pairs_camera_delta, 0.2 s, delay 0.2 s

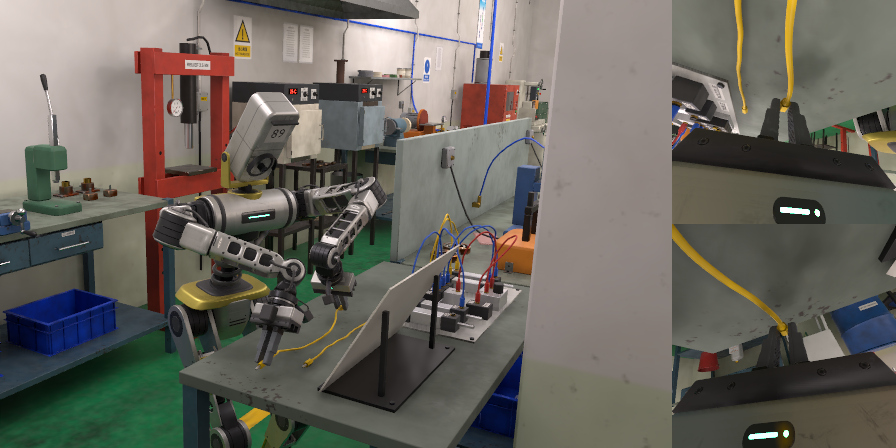R -161 300 1473, -27 89 -37, 84 3 -54, 13. L 15 225 1838, 22 69 69, -93 -6 36, 13. Base. Camera 672, 4 -97 -22

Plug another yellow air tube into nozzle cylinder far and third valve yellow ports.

R: position x=+7 y=-14 z=+16 rotation rx=+5.1 ry=+12.4 rz=-10.9 grip=-13 | L: position x=+6 y=-10 z=-5 rotation rx=-13.2 ry=-5.0 rz=+0.5 grip=-13 | base forward=+0 left=+0 turn_left=+0.0
